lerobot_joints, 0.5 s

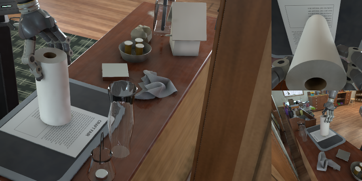R joints 1 17 17 126 5 25 -132, 525 171 214, 23 22 -95, -66 75 2, 84, tips 0 -56 176, 30 46 178, 0 52 178, -30 45 178. Torso joints 840. Camera 1683 -25 916, -76 32 -56, 35 93 5
{"j1.pos": 0.8, "j2.pos": 17.3, "j3.pos": 17.4, "j4.pos": 126.3, "j5.pos": 4.7, "j6.pos": 24.5, "j7.pos": -131.8, "grip.pos": 55, "thumb_x.pos": 0.0, "thumb_y.pos": -56.1, "thumb_z.pos": 175.7, "index_x.pos": 30.3, "index_y.pos": 45.7, "index_z.pos": 177.6, "middle_x.pos": 0.0, "middle_y.pos": 51.6, "middle_z.pos": 178.1, "ring_x.pos": -30.3, "ring_y.pos": 45.2, "ring_z.pos": 178.0, "t1.pos": 839.6}

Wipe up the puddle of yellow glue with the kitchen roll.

{"j1.pos": -0.6, "j2.pos": 21.7, "j3.pos": 16.0, "j4.pos": 120.6, "j5.pos": 2.1, "j6.pos": 25.9, "j7.pos": -130.7, "grip.pos": 46, "thumb_x.pos": 0.0, "thumb_y.pos": -29.1, "thumb_z.pos": 172.3, "index_x.pos": 30.3, "index_y.pos": 30.0, "index_z.pos": 175.2, "middle_x.pos": 0.0, "middle_y.pos": 38.3, "middle_z.pos": 177.2, "ring_x.pos": -30.3, "ring_y.pos": 30.9, "ring_z.pos": 176.1, "t1.pos": 839.7}
